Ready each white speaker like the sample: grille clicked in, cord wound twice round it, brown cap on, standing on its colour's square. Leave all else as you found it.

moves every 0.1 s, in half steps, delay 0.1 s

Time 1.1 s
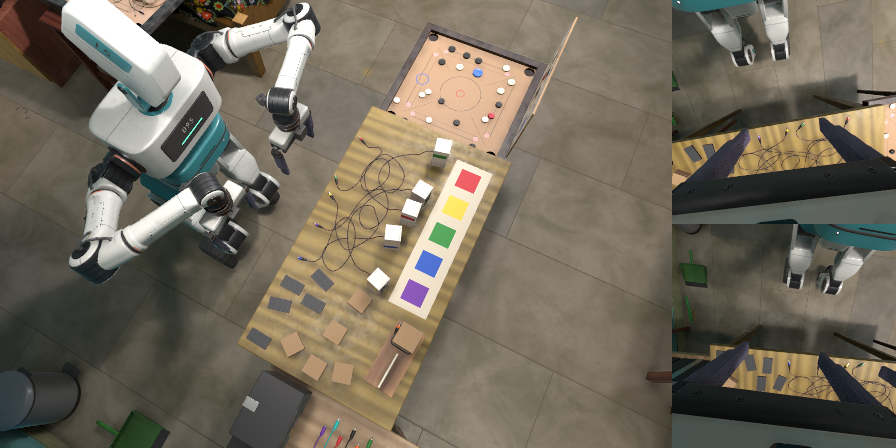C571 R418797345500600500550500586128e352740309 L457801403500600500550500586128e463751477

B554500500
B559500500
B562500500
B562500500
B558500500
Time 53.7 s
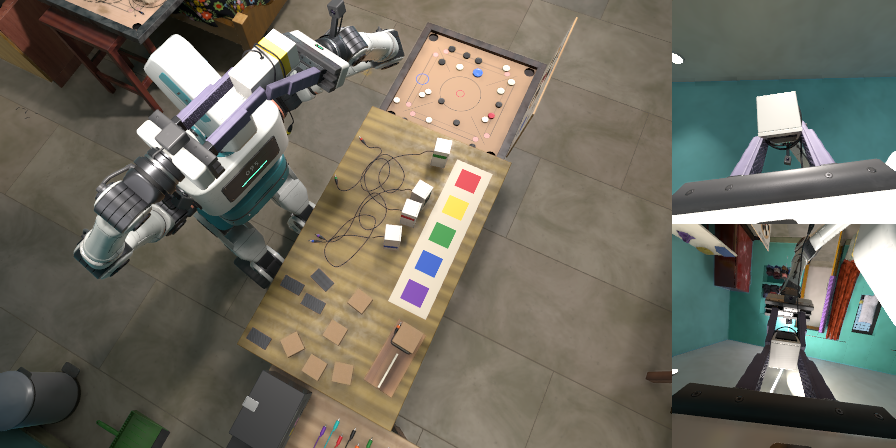C571 R459650357565500576424500565048e373712306 L460652358445449434424500564052e518744447

hold
hold
hold
hold
hold
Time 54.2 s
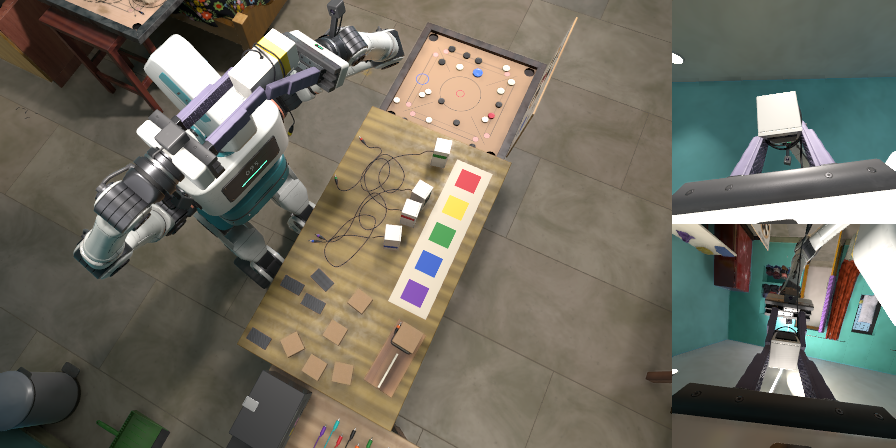C571 R459650357564500576424500564048e373712306 L460652358445449434424500564052e518744447

hold
hold
hold
hold
hold
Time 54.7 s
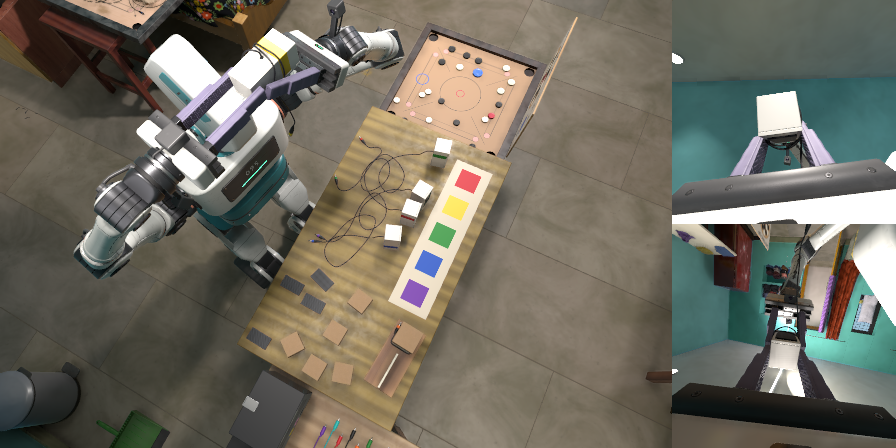C571 R459650357564500577423500564048e373712306 L460652358445449434424500564052e518744447

R500500500498500500532
L500500500500500498500
R500500500500500500500
hold
hold
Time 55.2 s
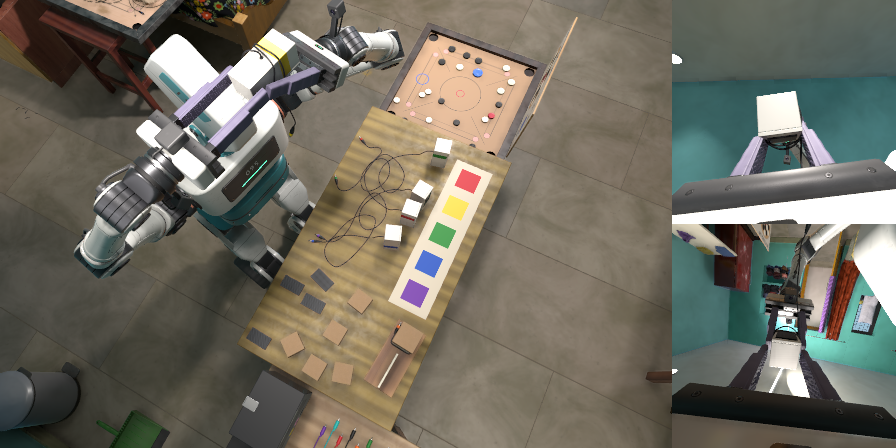C571 R459650357564500576424500564069e373712306 L459652358444449434424500565052e518744446

L500498502
R498500498
R489500489
R480504475498500500500 L500502498502500500500
R473520464494498500500 L502512498504500496500
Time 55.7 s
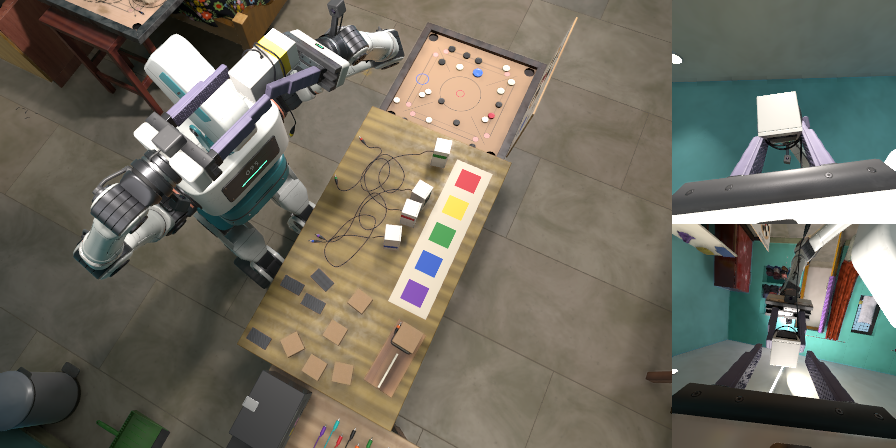C571 R457650355564501576424500564080e372712306 L460652358444449434424500564052e518744447

R477540460488496499500 L506526500507498491500
R494570466478492498500 L514548499513496485500
R510594477470490498500 L518566499518496479500
R521608484466488498500 L524580498522494474500e497506538
R523612486464486497500 L526586498524494474500
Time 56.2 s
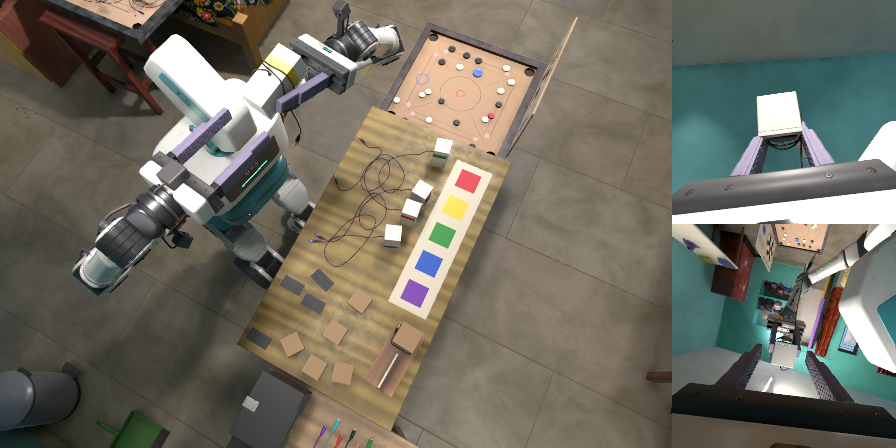C571 R455668347560514579420513558080e370717298 L463665358440465428422503563052e519746451

R525614486464488497500 L522586500524494472500
R525612484464488497500 L524588498526494472500
R525614484462488499500e509512489 L524588498526494472500
R525614484462488499500e507510491 L526588500524494472500
R525612484464488497500e507512489 L526588502524496472500
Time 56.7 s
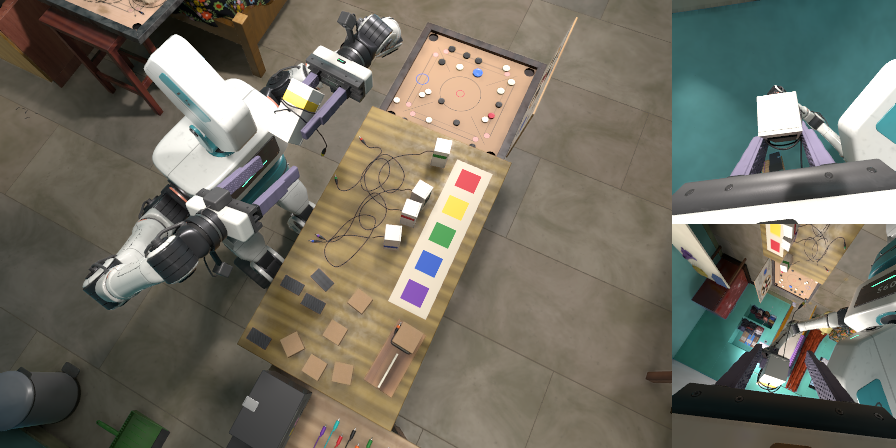C571 R462699343551540576415533540080e373723292 L470690358440499420420509560052e518747459

R525612482464488497500 L526588502524496472500
R525612480464488499500 L528588500524494472500
R525612482464488499500 L528586502524494472500
R525612482464490497500 L528586504526494472500e493490509
R525610480464490497500 L528586504526494472500e493490509
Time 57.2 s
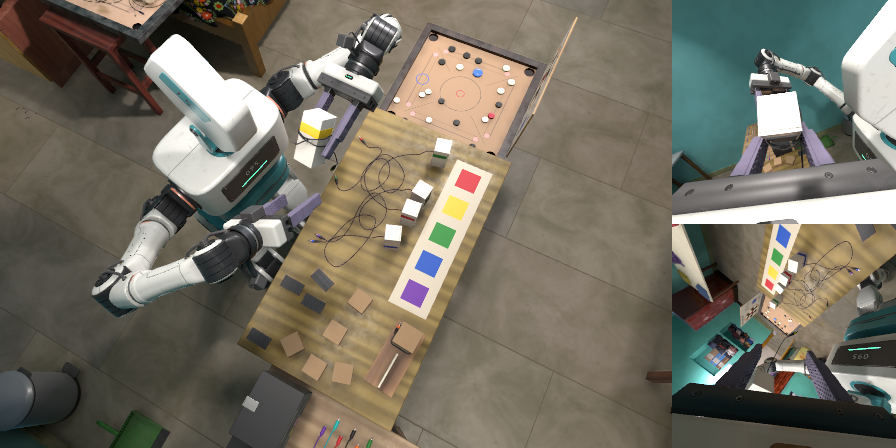C571 R470730338544562564413546516080e375727289 L478714358448533421421517559052e517748462

R525608480464488497500 L528586504524494472500e496494504
R527608480464488497500 L531586506524494472500e498496502
R526602476462488497500 L532586506524494472500e498496500
R522594474462488497500 L531584506524494472500e498494496
R520588470464490497500 L531584506524496472500e500494494
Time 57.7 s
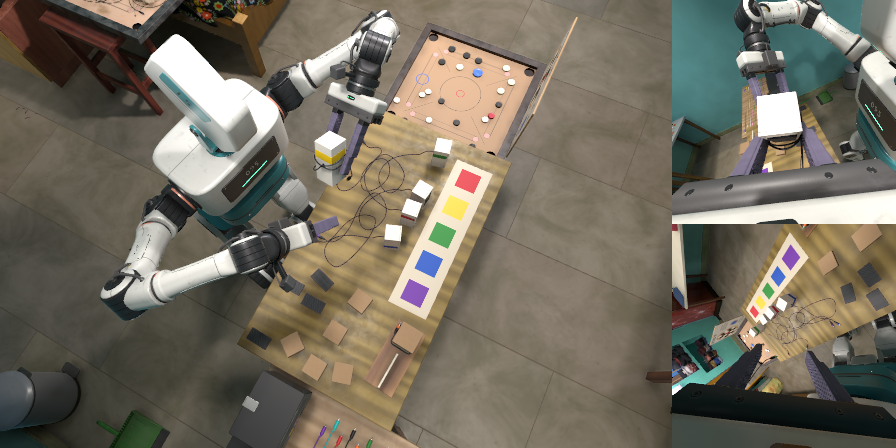C571 R477760332541580544414550488080e379729288 L486738360465562430423524559052e516746464

R520584468464490497500 L531582506524496472500e500494494
R520582468464488497500 L529576506522494474500
R520580468464488497500 L525564506518496479500
R520580468464488497500 L518544505513498485500
R520580468464490497500e519492511 L510524503507498491500
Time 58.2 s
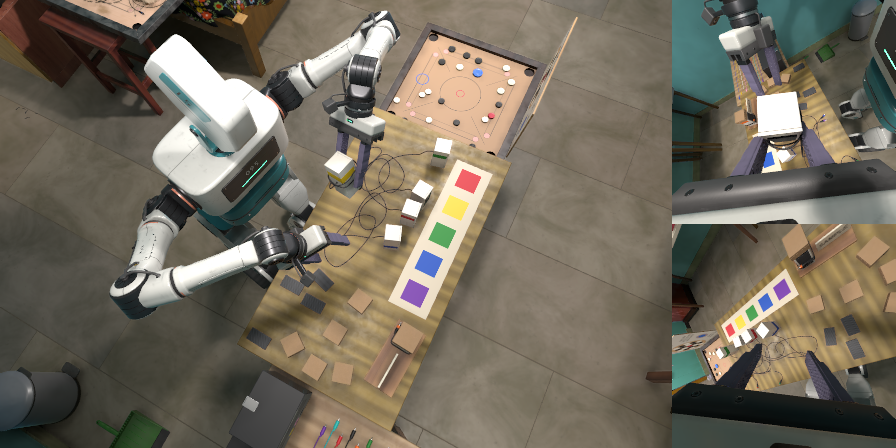C571 R483785322540590516419543460080e385730288 L494760361486582444427530562052e516745461

R520578468464490497500e521490513 L504508502
R520576466464488497500e525492512 L500500502
R520578468464488497500 L500498500500500500500
R520578468464488497500
R520576468464488497500
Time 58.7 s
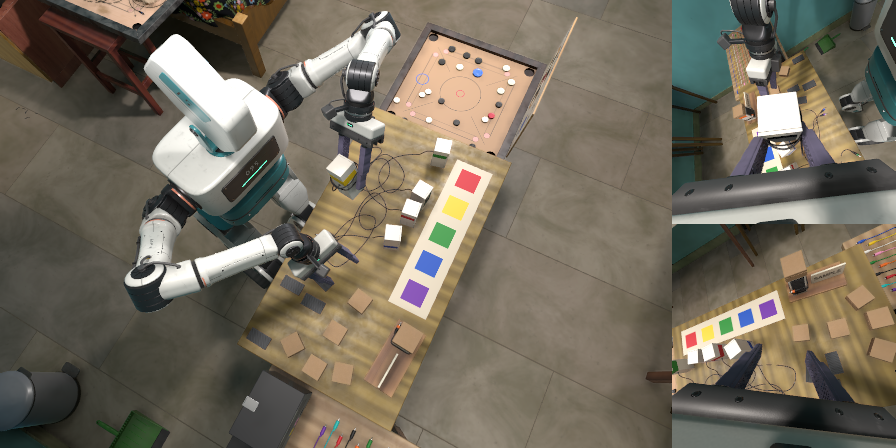C571 R488805314542590492425529440080e391728291 L495761362488583445427530562052e516745461

R522576468466488494500
R522580470466488494500
R520584472466488496500e563532509
R520584476468490496500e564560491
R519578481472492496500e555568488
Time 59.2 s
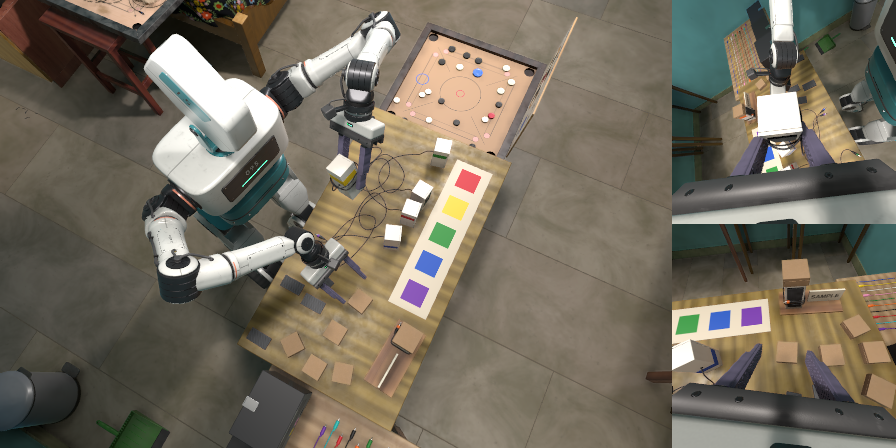C571 R494828306547582468434509425080e405731296 L495761362488583445427530561052e516745461

R513554487480494497500e537558487
R507530491488496497500e517542487
R504512496494498498500e505522492
hold
hold
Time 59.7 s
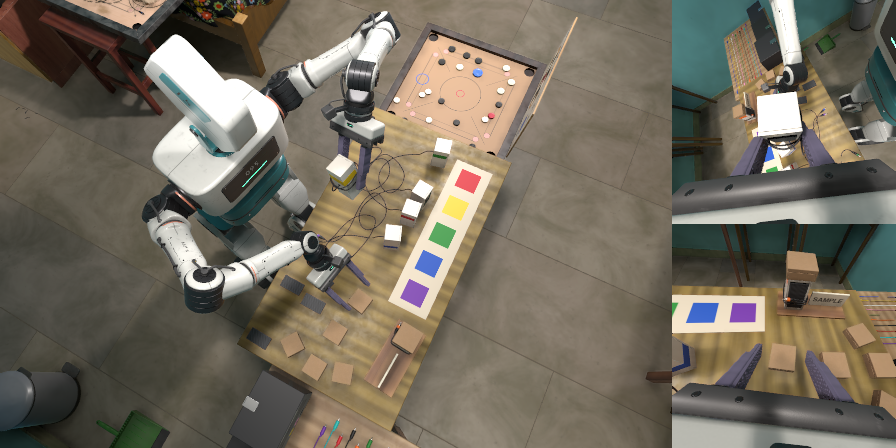C571 R496839304550577460437500422080e414745293 L495761362488583445427530561052e516745461

hold
hold
R502508498
R506518494
R507532491
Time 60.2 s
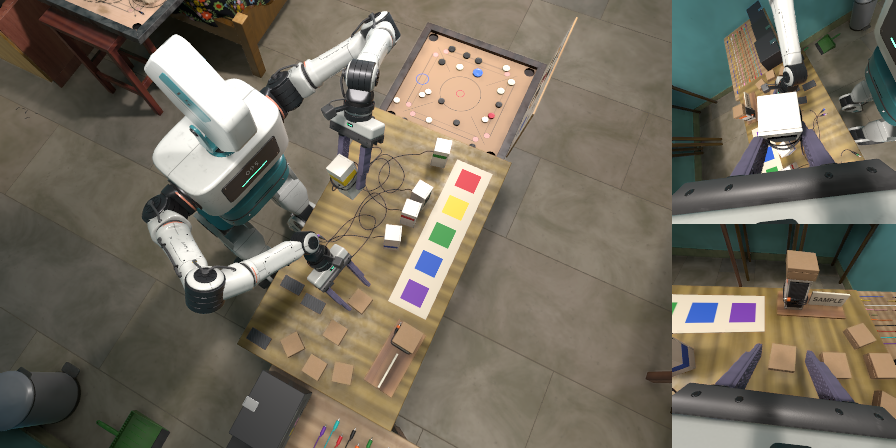C571 R497840304550577460437500422080e414745293 L495761362488583445427530561052e516745461

R509542491e511542487
R508546493e509552483
R506540494500500498497
R504530496
R502518498500500500500
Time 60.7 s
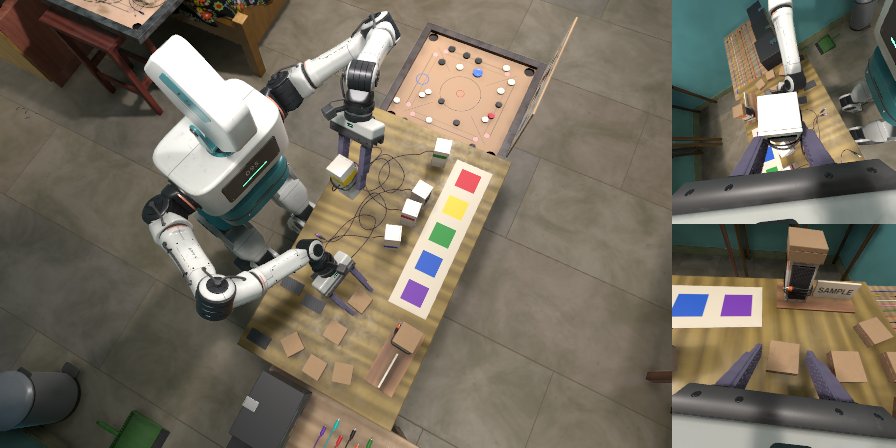C571 R499851301550576460437500422080e417755290 L495761362488583445427530561052e516745461

R500508500
hold
R500500500500500500497
hold
R500500500500500500497
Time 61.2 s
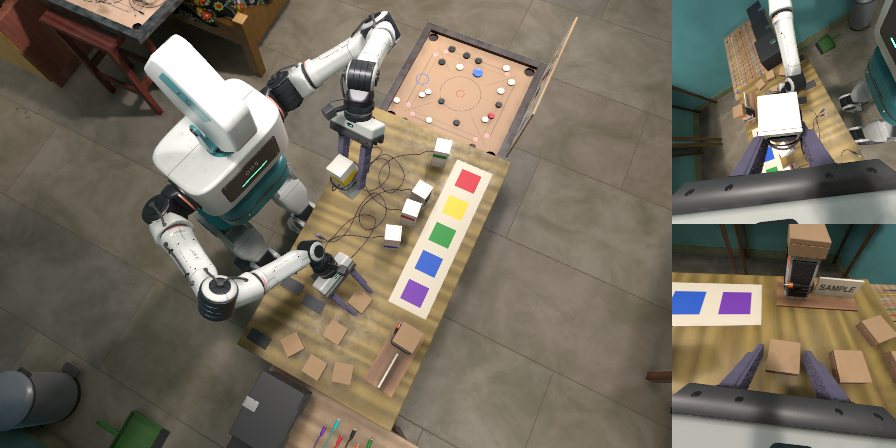C571 R499852301550576460437500422074e417757290 L495761362488583445427530561052e516745461

hold
R500500500500500500497
hold
R500500500500500500497
hold
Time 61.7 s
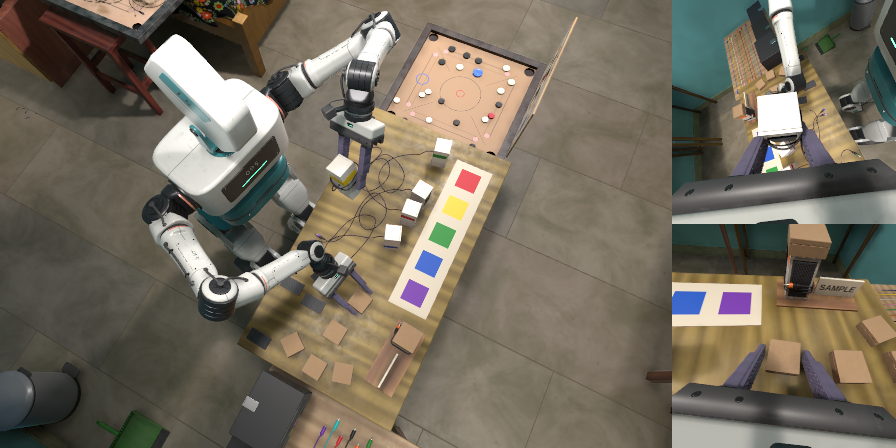C571 R499852301550576460437500422065e417757290 L495761362488583445427530561052e516745461

R500500500500500500497
hold
R500500500500500500497
hold
R498500502500500500497
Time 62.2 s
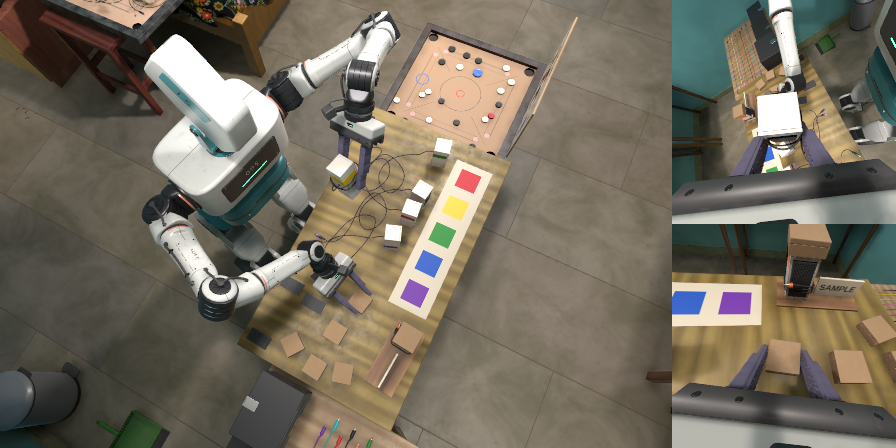C571 R499852301550576460437500422059e417757290 L495761362488583445427530561052e516745461

hold
R500500500500500500497
R500496500
R500486500
R500470500
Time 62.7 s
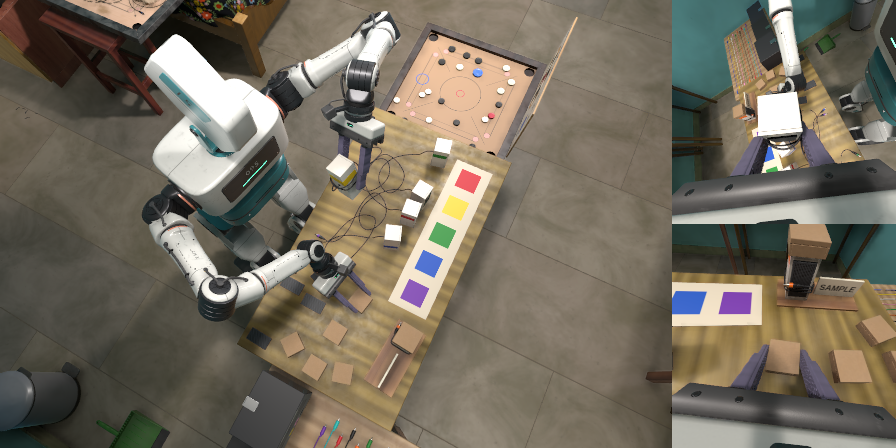C571 R499852301550576460437500422056e417757290 L495761362488583445427530561052e516745461

R496444504498494500500
R491422509498488500500e466444498
R483408515496482498500e452434498
R478402524494474498500e439436494
R474402530494468500500e429440493
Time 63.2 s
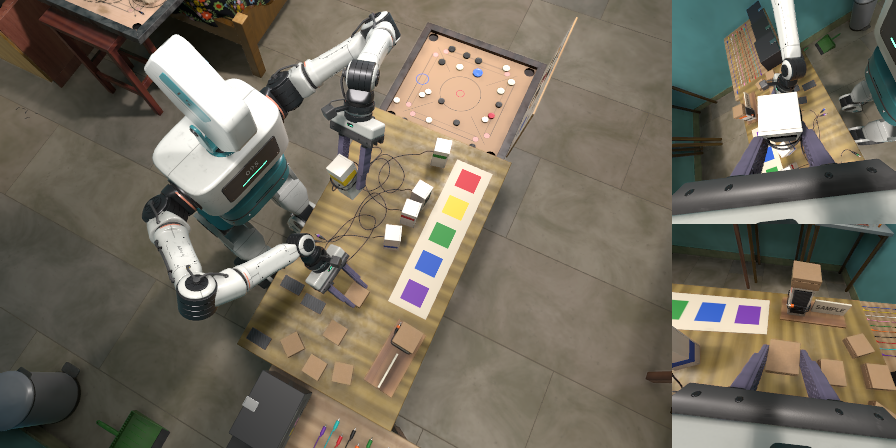C571 R496833304555575463446498416056e409746289 L495761362487583445427530562052e516745461

R470402530492466501500e423444496
R470402532492464499500e418450498
R472404534492464499500e418458502
R475406536492466499500e422466504
R477406540492466501500e428474505
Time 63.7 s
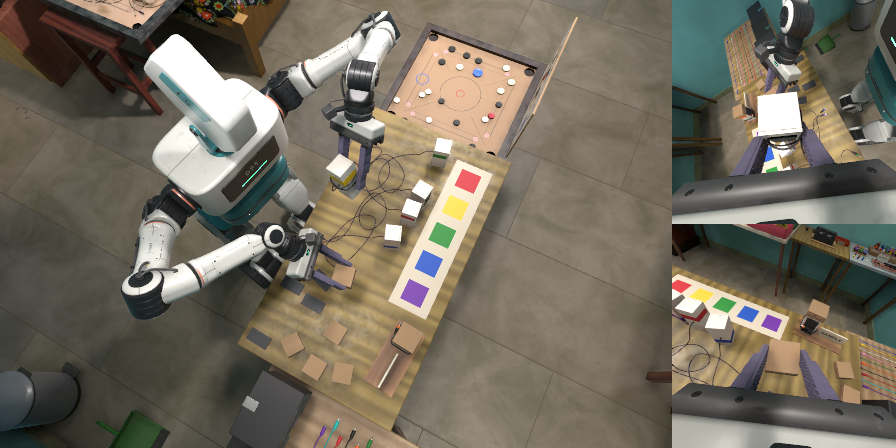C571 R488806313566572478477492403056e388731288 L495761362487583445427530561052e516745461

R479406542492464501500e436482505
R481408543492464499500e444490502
R481408543494464498500
R481408543492464501500
R481408545492464501500
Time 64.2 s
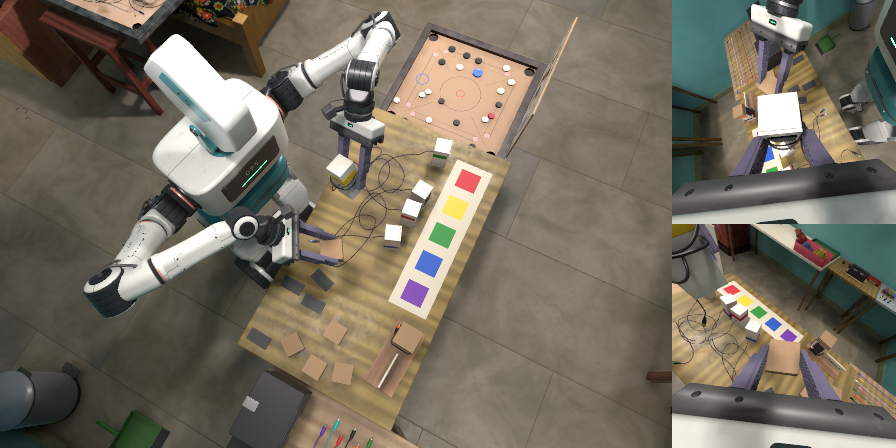C571 R482780325571570496510485402056e371727289 L495761362488583445427530561052e516745461

R479408546492464499500
R479408546492464499500
R479410544492464499500e500494504
R479410546492462499500e507490508
R479410546492464499500e515488509
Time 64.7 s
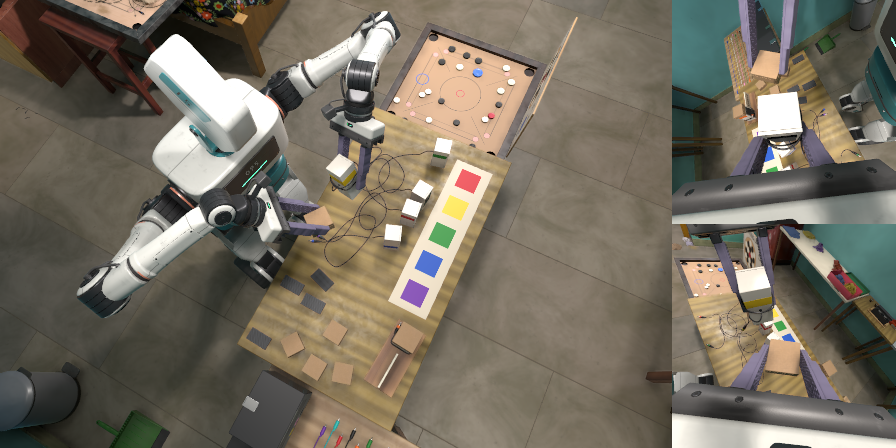C571 R476754337570570515542477412056e368727289 L495761362488583445427530562052e516745461

R483416547492466499500e527484514
R494426551494468498500e535480517
R516448559494472500500e550478524
R535470566496476500500e560476530
R551490568498482498500
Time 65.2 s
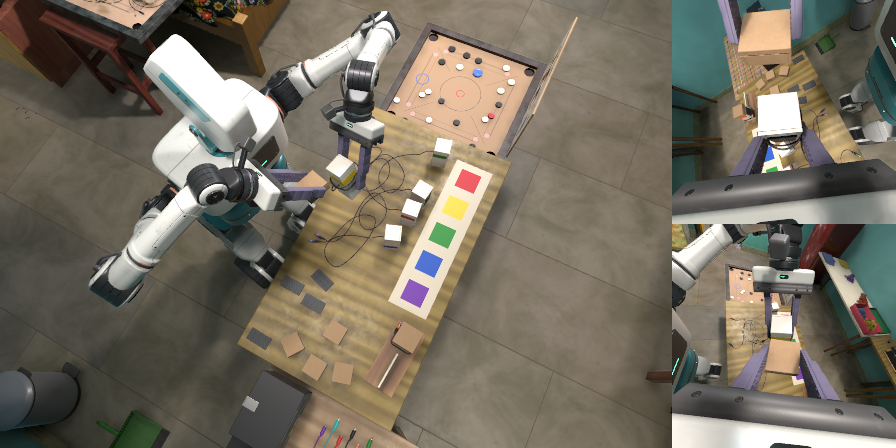C571 R476735352563571530566471431056e376722294 L495761362488583445427530562052e516745461

R555502564498488498500
R546510549498492498500
R532508532
R517506517
R509504507
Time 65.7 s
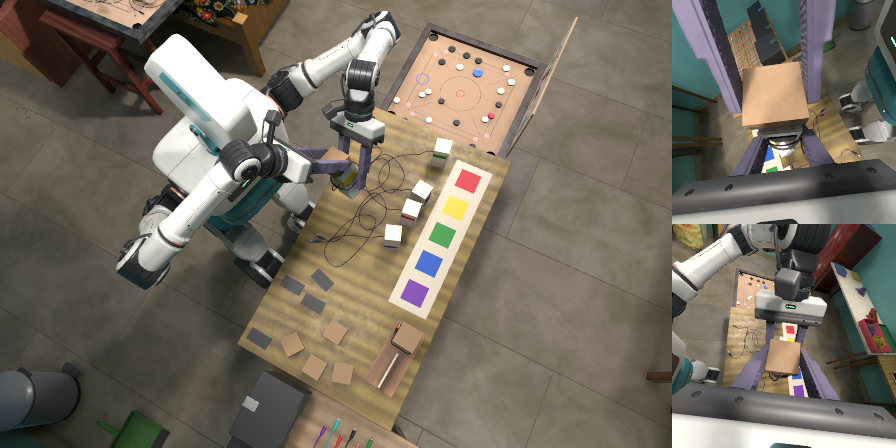C571 R487736366561572535572470437056e391718301 L495761362488583445427530561052e516745461

hold
R502500500
hold
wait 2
R500502500
R500502502
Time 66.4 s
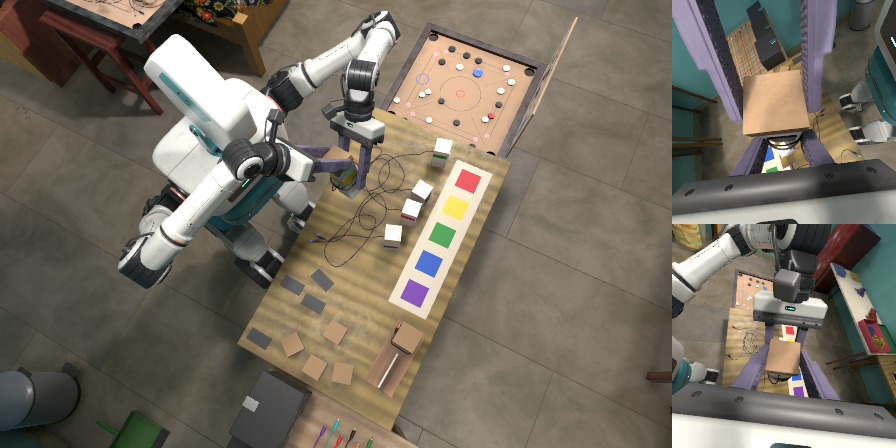C571 R488736366561571535571470437056e392718302 L495761362488583445427530561052e516745461

R502504502
R504506502
R504508500
R502510500
R502512498
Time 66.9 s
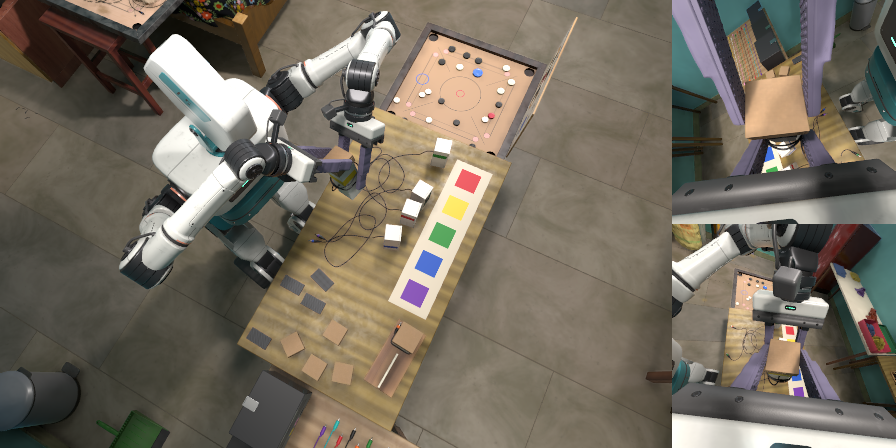C571 R489737366561571535571470437056e392719302 L495761362488583445427530561052e516745461

R504514498
R504516498
R506520496
R504516498500498500500
R504512498
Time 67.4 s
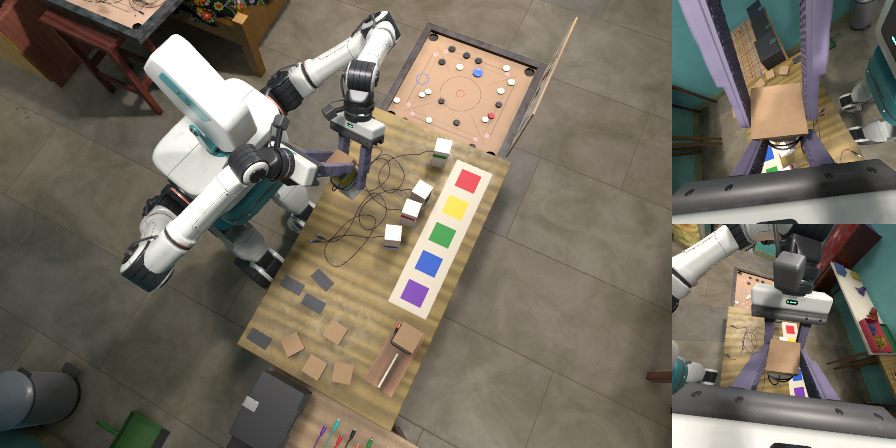C571 R490741366561571535571470437056e392720300 L495761362488583445427530561052e516745461

hold
hold
hold
hold
R500502500498500500525
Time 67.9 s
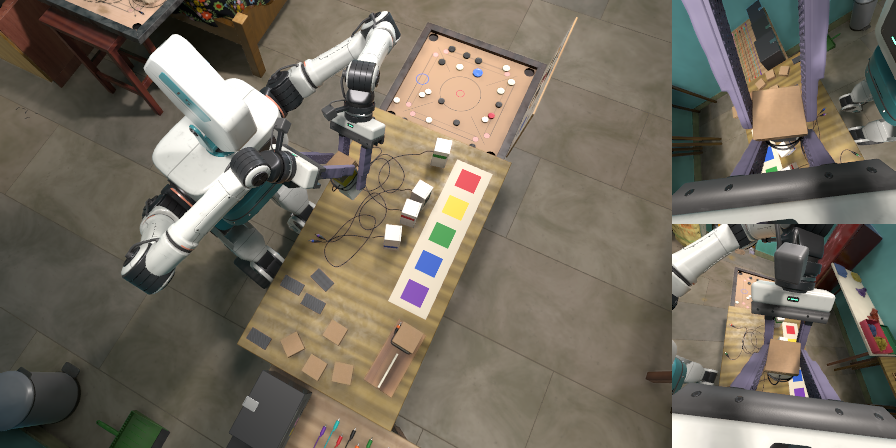C571 R490742366561571536572470437056e393721299 L495761362487583445427529561052e516745461

R500500500
R500498502
hold
hold
R498496500500502500500
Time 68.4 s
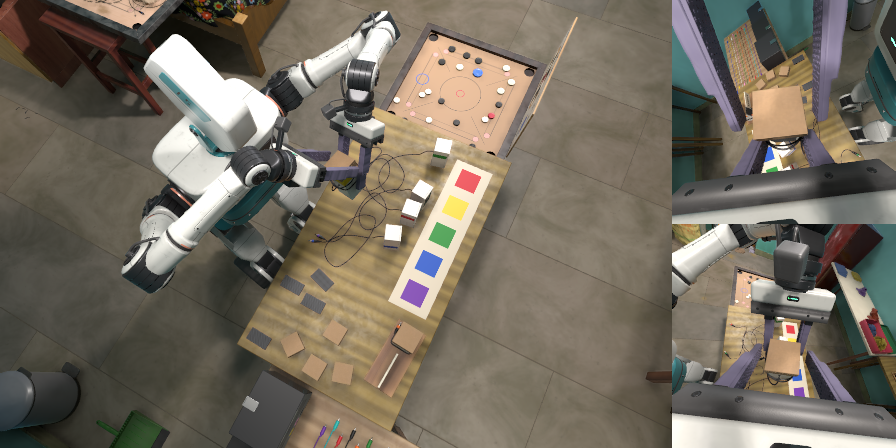C571 R490742366561571535572469438081e393720300 L495761362488583445427530561052e516745461

R492492497502504502500
R485486491502508504500
R475476482503516508500
R466476476505524512500
R468498472505530516500e469480514 L506498502500496502500
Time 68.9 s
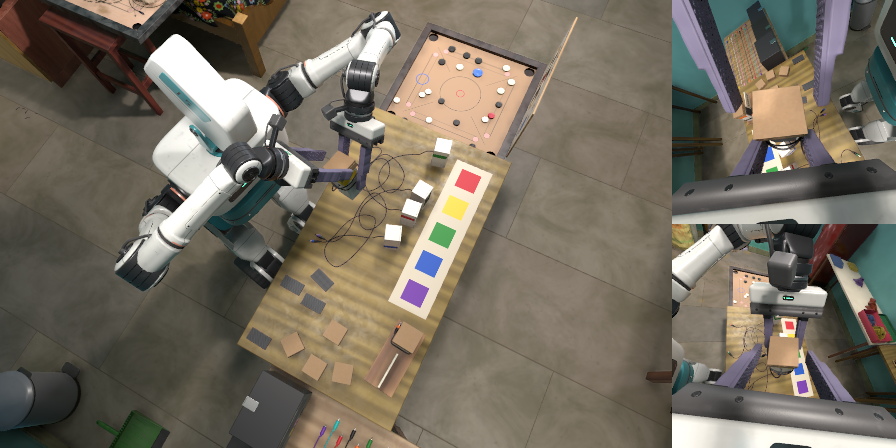C571 R486738363561573531567474430081e390718301 L495761362487583445427530562052e516745461

R478526468505532518500e473484512 L514498503500490502500
R486556469505532518500 L526496504498480504500
R490576471505534516500 L538494505498472506500
R492584471505534516500 L545494507498466506500
R492582471507532518500 L549494508498464506500
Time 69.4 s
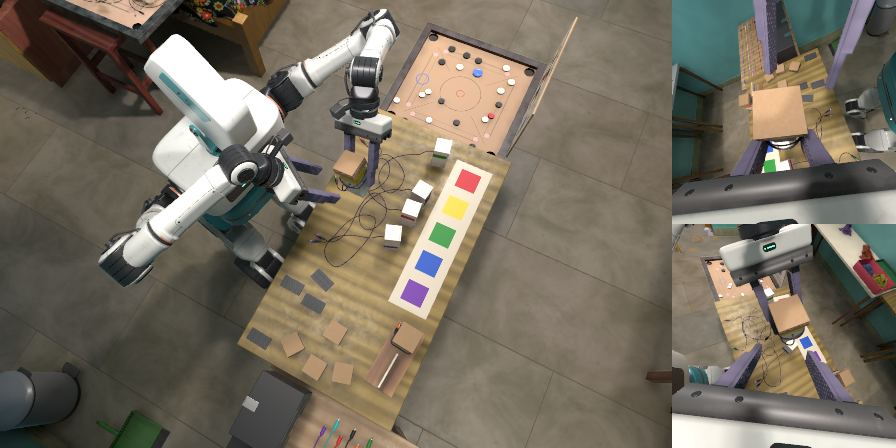C571 R481751355556581517545487412081e383715302 L502760363494582443416527548052e516745463

R492582473507532518500 L551494508498462506500
R494584472505532516500e503496508 L553494508499462508500
R492584473505532516500e505494510 L551494510499464508500
R490582473505534518500 L551494510496464506500
R490582473505534518500 L551494510496462506500
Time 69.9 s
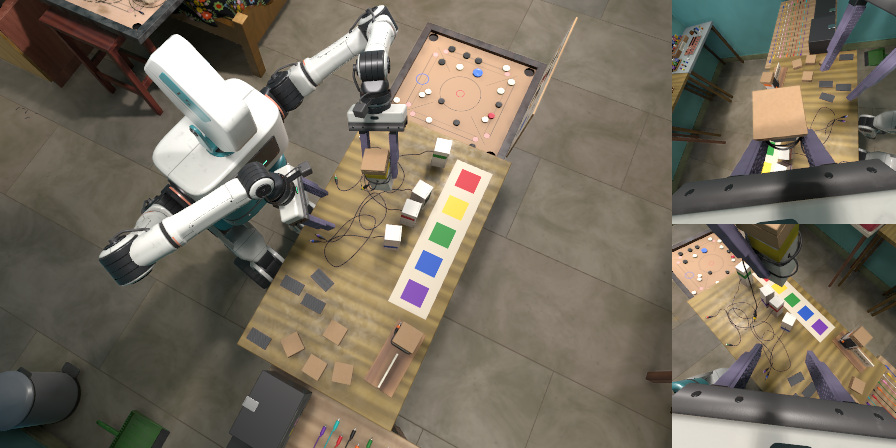C571 R479774347546588506516498401081e384715303 L516759365509581442403521515052e514745466

R492584473505532516500 L551494510498462506500e492488505
R492582471507532516500 L549494510498464506500
R490582473507532516475 L549494510498464506500
R490582475505532516500 L551496510499462508500
R490582475505532518500e535506511 L553498510499462508500
